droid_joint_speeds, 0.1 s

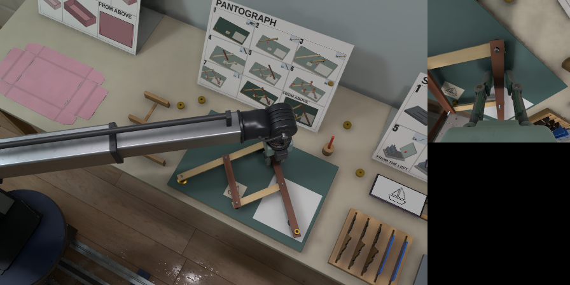R joints -36 89 283 277 -2 -89 86, 883 589 50, 2 -3 -100, 77 64 0, 28. Torso joints 605. Base. Camera 997 123 1239, -23 33 -92, 88 47 -5

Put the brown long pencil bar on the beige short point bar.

[0.00, 0.00, 0.000, 0.000, 0.00, 0.00, 0.00, 0.64, 0.000, 0.000, 0.000, 0.00]
